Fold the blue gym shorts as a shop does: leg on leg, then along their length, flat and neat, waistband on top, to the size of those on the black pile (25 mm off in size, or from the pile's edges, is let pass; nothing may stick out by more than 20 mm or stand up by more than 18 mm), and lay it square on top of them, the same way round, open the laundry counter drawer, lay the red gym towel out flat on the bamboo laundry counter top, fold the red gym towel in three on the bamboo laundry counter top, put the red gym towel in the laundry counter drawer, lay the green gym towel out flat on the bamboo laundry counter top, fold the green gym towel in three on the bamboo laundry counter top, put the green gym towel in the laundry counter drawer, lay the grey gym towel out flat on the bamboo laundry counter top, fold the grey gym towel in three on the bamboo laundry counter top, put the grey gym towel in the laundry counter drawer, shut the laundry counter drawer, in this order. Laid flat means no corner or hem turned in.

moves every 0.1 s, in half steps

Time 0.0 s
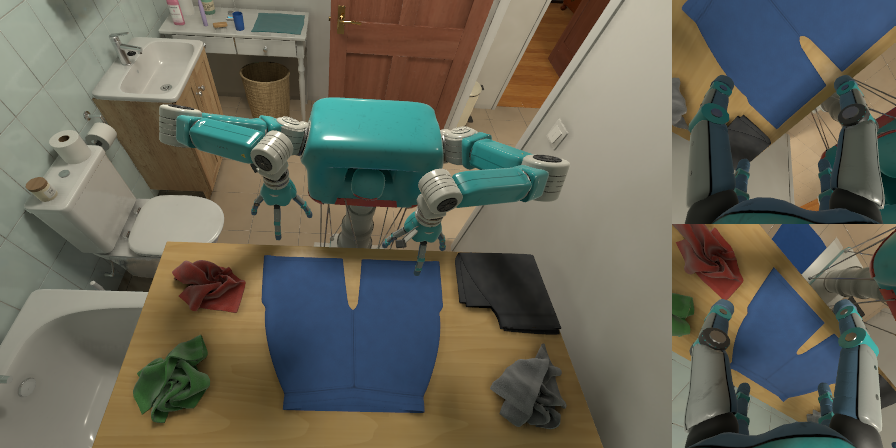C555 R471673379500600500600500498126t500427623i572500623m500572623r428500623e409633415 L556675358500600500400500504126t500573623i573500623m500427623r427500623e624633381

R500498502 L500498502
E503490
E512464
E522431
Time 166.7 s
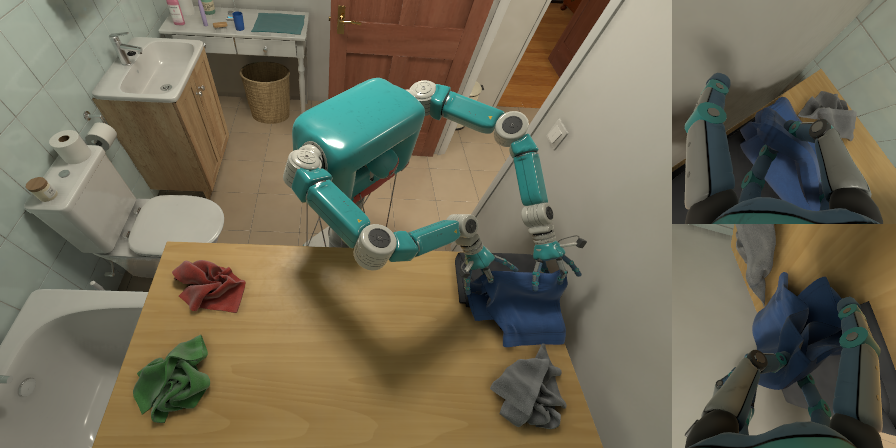C555 R629725359557566451506556583002t500502619i575500622m500517619r423500622e531678358 L680725358530553421506416447002t500509622i576500622m500493617r424500622e648667466

hold
hold
R498496501 B500500500
E499500
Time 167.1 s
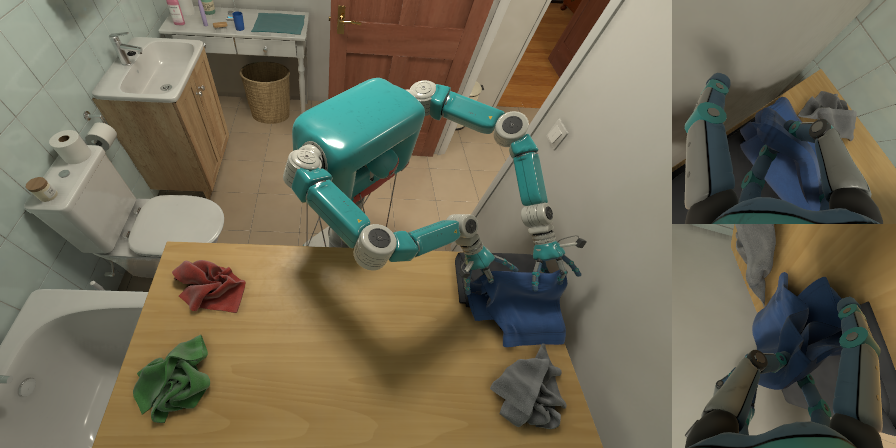C555 R629725359557566451506556583002t500502619i575500622m500517619r423500622e531678358 L680725359530553421506416447002t500509622i576500622m500493617r424500622e648667466

E487503
E467508
E452512
E457511
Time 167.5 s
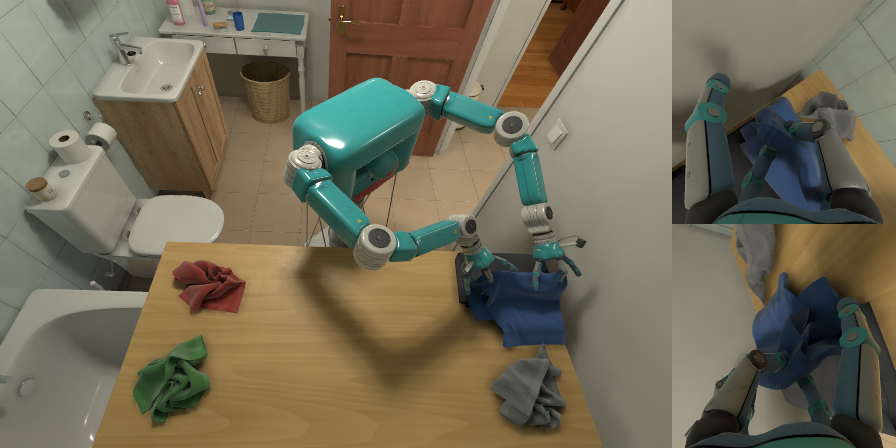C555 R629725359557566451506556583002t500502619i575500622m500517619r423500622e531678358 L680725359530553421506416447002t500509622i576500622m500493617r424500622e648667466

hold
hold
hold
hold
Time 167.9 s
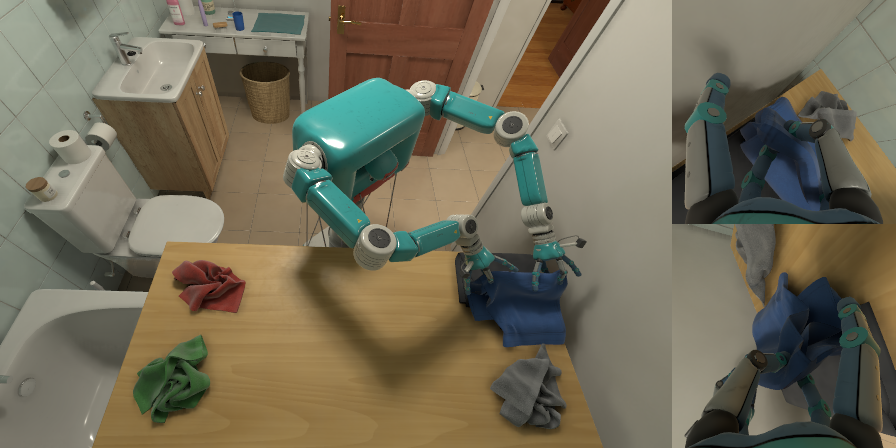C555 R629725359557566451506556583002t500502619i575500622m500517619r423500622e531678358 L680725359530553421506416447002t500509622i576500622m500493617r424500622e648667466

hold
hold
R498496504500500500500 L500498503
R499500511500502503500 L500502510500502500500
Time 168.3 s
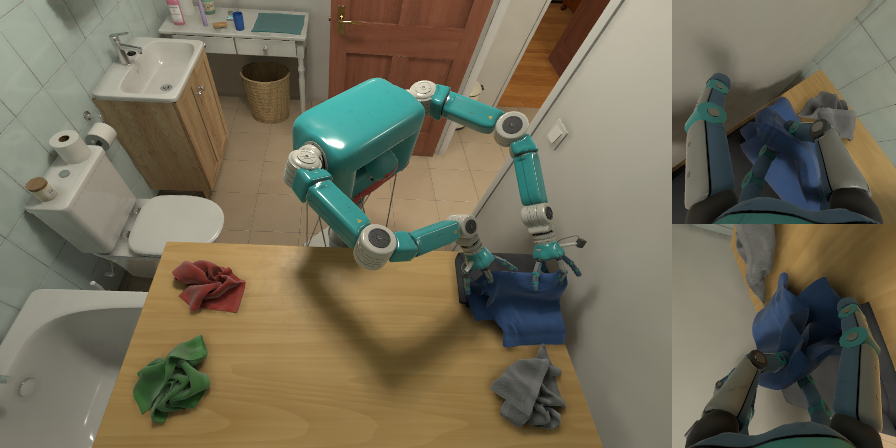C555 R629725359557566451506556583002t500502619i575500622m500517619r423500622e531678358 L680725359530553421506416447002t500509622i576500622m500493617r424500622e648667466

R501506520 L501508517500504503500
R503510526501502504500 L502514524500504503500
R502512527501504504500 L502516527500504503500
R504512530499504506500 L503518529501506504500
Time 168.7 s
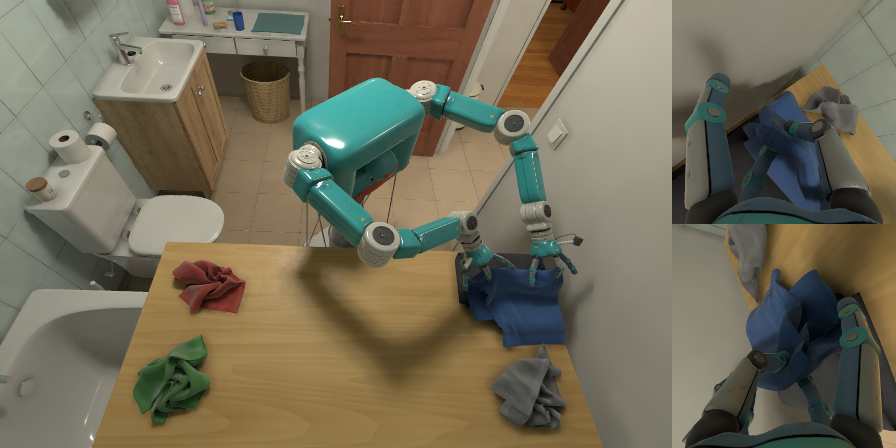C555 R629728364553568450506556583002t500502619i575500622m500517619r423500622e535680361 L680729363527553420507416446002t500509622i576500622m500493617r424500622e651669470

R503516532501504507500 L504516530501506504500
R501518533501504507500 L500518531500506503500
R501518533499506508500 L501518533500506503500
R501516533499506508500 L500516531501506504500
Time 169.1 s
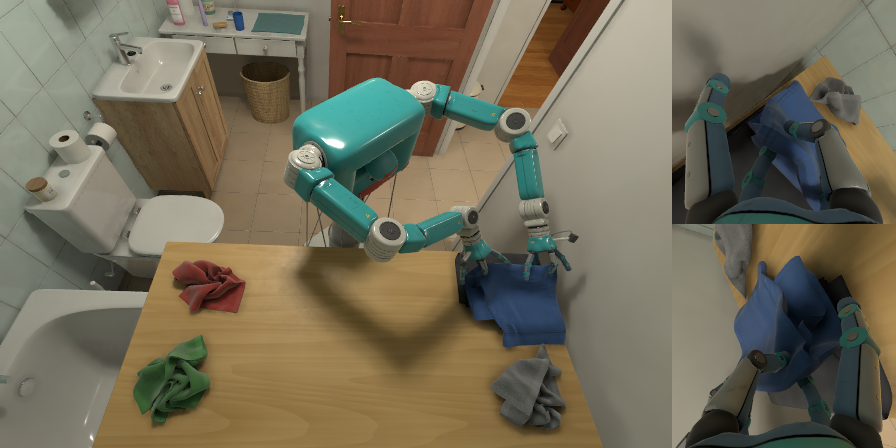C555 R630732370547571448505556582002t500502619i575500622m500517619r423500622e540681367 L681733370522554419507416446002t500509622i576500622m500493617r424500622e655671476

R501516533499506508500 L500516531501506504500
R500516531500508510500 L499516530501506504500
R501514530499508508500 L500514528501506504500
R500512526499506508500 L500512526503506503500
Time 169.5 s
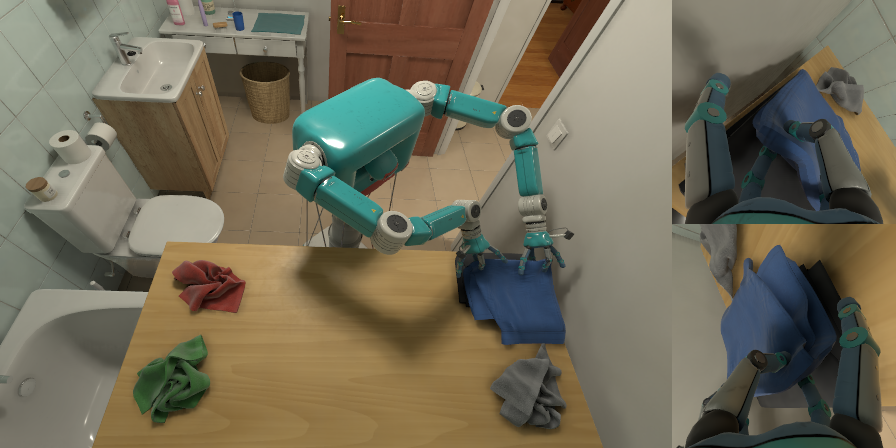C555 R630736377539574445506557582002t500502619i575500622m500517619r423500622e545683374 L681738376516556419507417445002t500509622i576500622m500493617r424500622e656671480

R499510521498504507500 L499508521503504503500
R497504513 L499502511
R499498506 L499498506500502500500
R498496501
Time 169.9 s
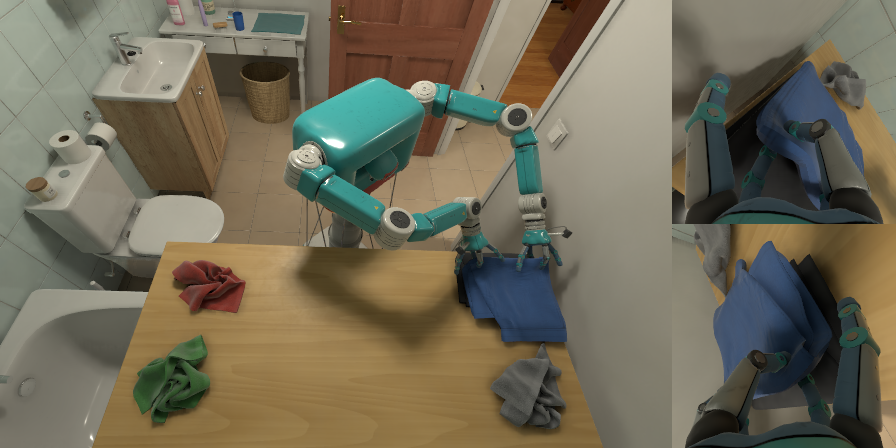C555 R630738379536575444506558581002t500502619i575500622m500517619r423500622e547684377 L681739378513557419507418444002t500509622i576500622m500493617r424500622e657669481

hold
hold
L498496501
R496498498 L496496498 B500500501
R496498498501502502500 L496496495 B500500504
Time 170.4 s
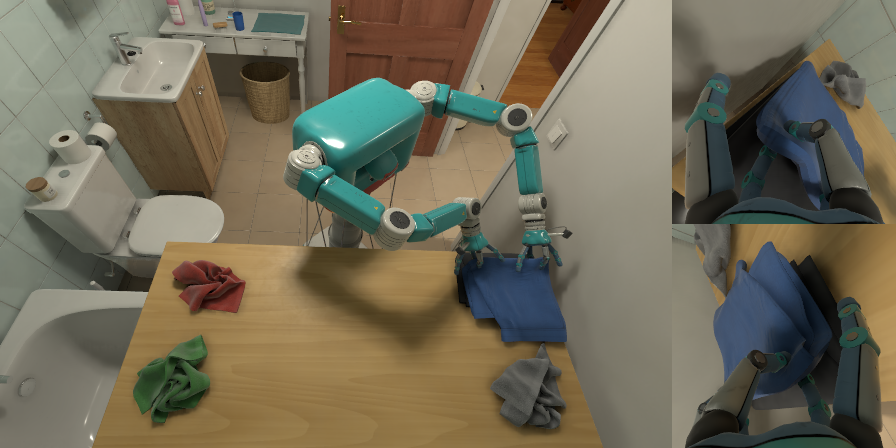C555 R630738379536575444506558581002t500502619i575500622m500517619r423500622e547684376 L681739378513557419507418444002t500509622i576500622m500493617r424500622e657669481

R495496497 L495496494 B500500507
R495496497 L493496495500502500500 B500500511
R493496495499502498500 L491496492 B499500515
R490496490499504498500 L492496486500502500500 B499501517
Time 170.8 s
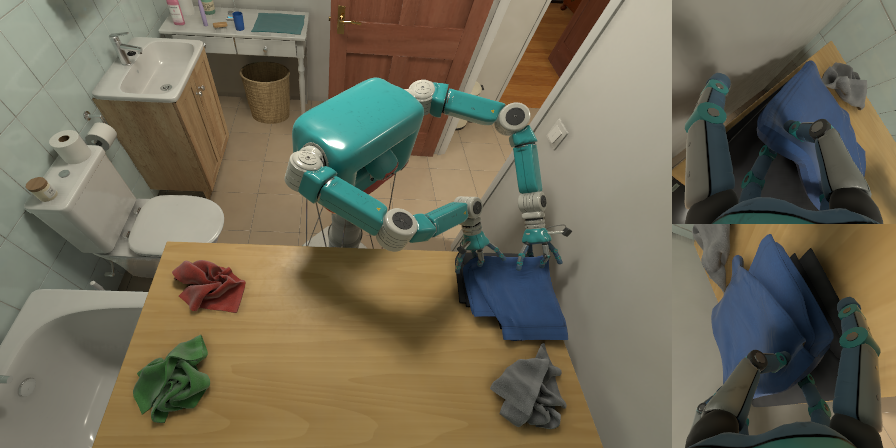C555 R631738381537575445504558581002t500502619i575500622m500517619r423500622e548684376 L682739380515557419508418444002t500509622i576500622m500493617r424500622e655669482

R485496487500504500500 L488496481500504500500 B500502519
R484496482500506500500 L484496472500506500500 B500502520
R481498477500508500500 L481498464500508500500 B499503520
R477496475500508500500 L478494462499508498500 B499504521
